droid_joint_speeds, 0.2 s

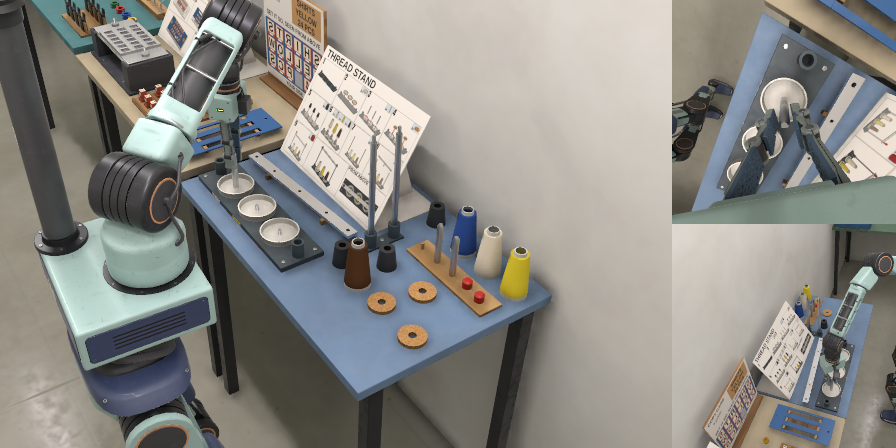R joints -36 62 33 76 -37 53 -58, 375 492 106, 0 0 -100, 70 71 0, 24. Torso joints 437. Base. Camera -187 -1024 1151, 38 69 -62, 87 -49 0

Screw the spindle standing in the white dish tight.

[0.17, 0.15, 0.35, -0.06, -0.38, 0.20, -1.83, 0.83, 0.000, 0.000, 0.000, 0.00]
